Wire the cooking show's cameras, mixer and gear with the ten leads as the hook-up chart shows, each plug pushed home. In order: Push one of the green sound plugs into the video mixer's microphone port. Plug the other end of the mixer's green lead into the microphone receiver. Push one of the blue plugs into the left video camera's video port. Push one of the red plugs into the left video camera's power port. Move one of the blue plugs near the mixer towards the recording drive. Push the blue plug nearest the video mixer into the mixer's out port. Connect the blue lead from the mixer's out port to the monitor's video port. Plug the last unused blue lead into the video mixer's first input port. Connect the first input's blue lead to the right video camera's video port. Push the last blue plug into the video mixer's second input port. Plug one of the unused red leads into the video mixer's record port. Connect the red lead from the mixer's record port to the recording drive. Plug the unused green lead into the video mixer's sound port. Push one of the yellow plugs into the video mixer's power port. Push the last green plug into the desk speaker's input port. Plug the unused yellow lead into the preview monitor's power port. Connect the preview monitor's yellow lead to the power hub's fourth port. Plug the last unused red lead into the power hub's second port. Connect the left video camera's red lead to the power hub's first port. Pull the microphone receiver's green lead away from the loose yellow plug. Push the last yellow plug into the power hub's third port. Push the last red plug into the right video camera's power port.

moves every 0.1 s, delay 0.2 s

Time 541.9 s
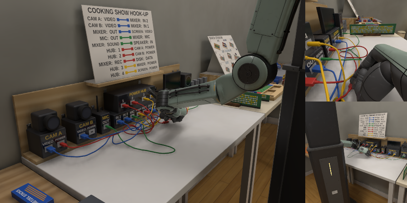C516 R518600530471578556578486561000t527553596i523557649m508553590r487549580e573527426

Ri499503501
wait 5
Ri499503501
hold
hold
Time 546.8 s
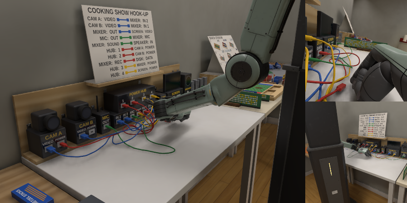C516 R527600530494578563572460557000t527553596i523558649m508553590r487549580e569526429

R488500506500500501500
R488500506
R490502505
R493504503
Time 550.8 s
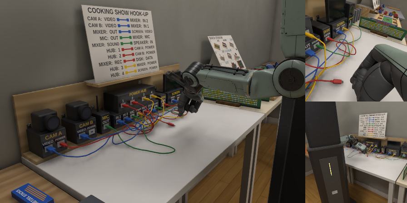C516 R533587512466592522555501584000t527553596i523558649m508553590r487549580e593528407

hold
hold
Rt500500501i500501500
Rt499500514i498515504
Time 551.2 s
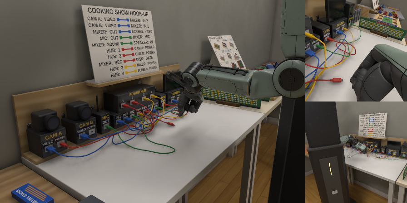C516 R533587512466592522555501583000t527553596i523558649m508553590r487549580e593528407

Rt497484541i497538505
Rt493453551i496552502
Rt494440535i498548497
Rt496451512i500534494
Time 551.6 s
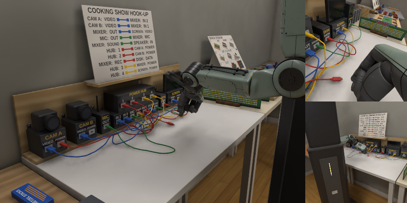C516 R533587512466592522555501583000t526552613i521572653m508553590r487549580e593528407

Rt499474499
Ri500511497
hold
hold
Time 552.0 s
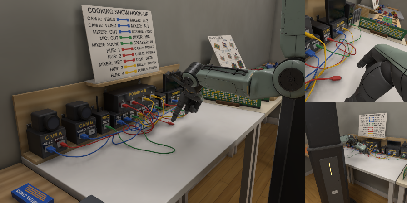C516 R533587512466592522555501583076t520490649i520619650m508553590r487549580e593528407

hold
hold
hold
Rt500507501i500497501
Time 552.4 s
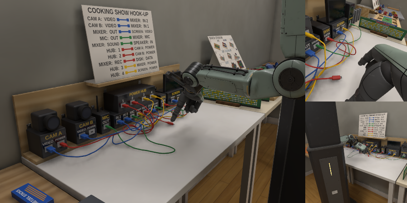C516 R533587512466592522555501583082t520487648i520625648m508553590r487549580e593528407

Rt500510501i500494501
R499501500500499500500t500512500i500491501
R499502501t500511500i500490500
R499502502t499511500i500490500
R499501501500499500500t499510500i499490500
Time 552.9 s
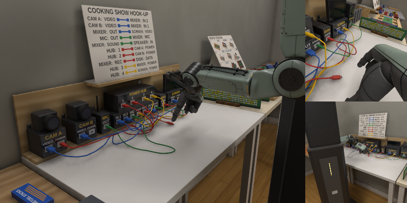C516 R533588513466592521554500584066t520499649i520616650m508553590r487549580e593528407

R499501501t500510496i500490500
R500502501t501511488i500490494
R499502501500499500500t502510483i501490488
R499501501i502490484
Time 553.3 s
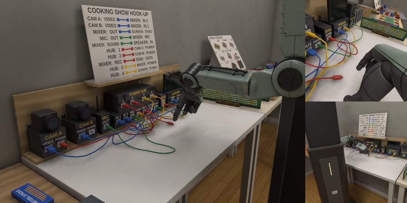C516 R532588513466592521554500584046t520513647i519603650m508553590r487549580e593528407

R499501501500499500500t501506491i502491487
R499501502t501508496i502491492
R499501502t500510498i501491497
R499502501499499500500t500509499i501494499
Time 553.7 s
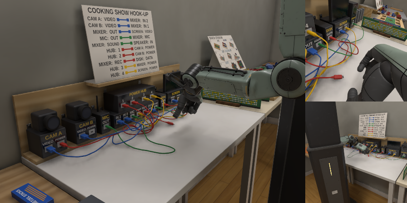C516 R532589514466592521552501585029t522523630i522589632m508553590r487549580e593528407

R499502501t500505500i501495500
R499501502500499500500t501501500i501495500
R499503503500497499500
R500504505500496499500t500501500i500498500
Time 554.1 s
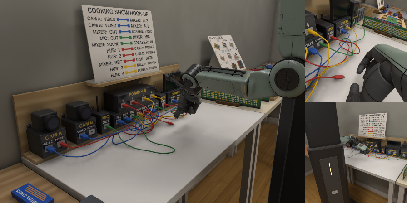C516 R531590514465592519551501586015t522533629i523581630m508553590r487549580e592528408

R499505507499496499500t500503500
R499505509499495499500t500503499i500496499m500500499r500500499
R498506509500494499500t500500499i499500500m500500501r500499500
R499506509500494499500t500501499i500499499m500500501
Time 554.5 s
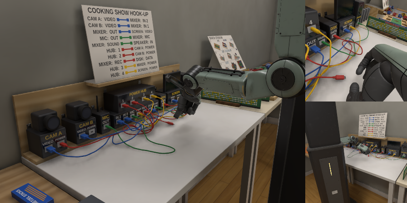C516 R531592517466592516546501589012t523534629i523578630m508552590r487549580e591528409

R499505509499495499500t499500500i500502500m500500501
R499505509499495499500t500501501
R498505509500494500500i500501501r500501500
R499506508500494499500
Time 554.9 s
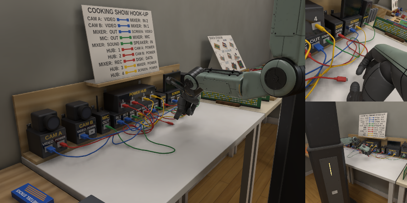C516 R530595521466593512538502592011t522535628i524577630m508552590r487548580e588528412

R499505508500495499500
R498505508500495499500
R496507507500496499500
R494510504499497500500
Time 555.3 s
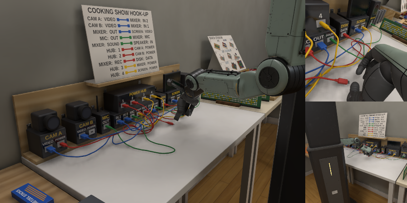C516 R530597524466594509530502595011t522535629i524578631m508552590r487549580e586528415

R490511501
R488512500
R489511499
R491507499
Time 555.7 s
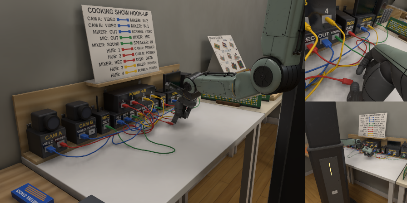C516 R526602526466594507526502597011t522535629i524578631m508552590r487549580e584528419

R493504499
R495503499
hold
hold
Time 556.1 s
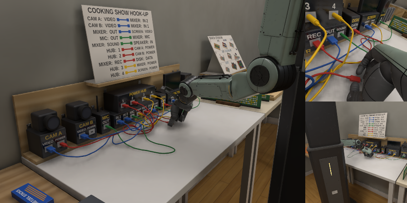C516 R522605526466594507526502597011t522535629i524578631m508552590r487549580e582528421

R500500500
hold
Rt500502500i500498500
Rt500505500i501495500
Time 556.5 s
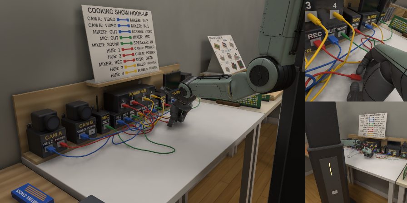C516 R522605526466594507526502596011t522535629i524578631m508552590r487549580e582528421

hold
Ri501495500
Ri500495500
Ri500495500
